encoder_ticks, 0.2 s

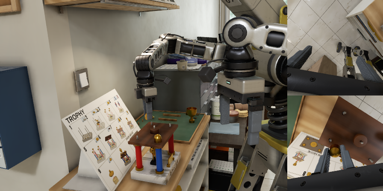R joints 106 30 -108 94 103 -80 -127, 463 -120 198, -1 -1 -100, -14 99 -1, 26. L joints 138 77 -118 117 -72 102 -140, 342 344 305, 0 0 -100, 0 -100 0, 110. Torso joints 436. Base. Camera 629 843 535, -15 -96 -25, -98 17 -6
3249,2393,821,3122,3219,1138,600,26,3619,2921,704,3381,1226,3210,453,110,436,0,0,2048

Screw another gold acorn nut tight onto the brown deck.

3232,2297,833,3013,3234,1137,481,18,3618,2921,704,3381,1227,3210,452,110,436,0,0,2048
